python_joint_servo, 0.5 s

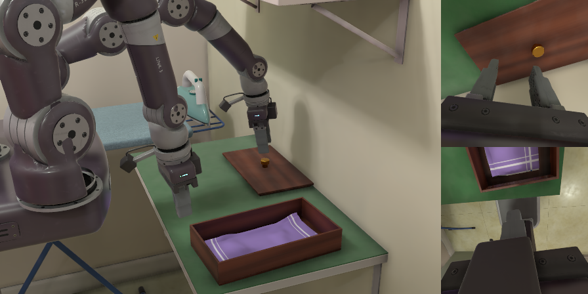R joints -29 -9 65 108 2 7 23, 290 -59 140, 12 7 -99, 7 -100 -7, 0. L joints 8 68 -5 75 1 33 -39, 609 263 108, 17 2 -99, 49 86 10, 49. Torso joints 816. Base. Camera 60 -976 672, 30 87 -39, 94 -33 -3
right.servo_j([-0.513, -0.149, 1.138, 1.893, 0.042, 0.117, 0.406])
right.gripper.move(0.000)
left.servo_j([0.137, 1.180, -0.094, 1.302, 0.014, 0.581, -0.672])
left.gripper.move(0.049)
torso.move(0.816)
base.move(0.000, 0.000, 0.000)

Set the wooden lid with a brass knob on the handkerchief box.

left.servo_j([0.216, 1.318, -0.111, 1.115, 0.007, 0.644, -0.165])
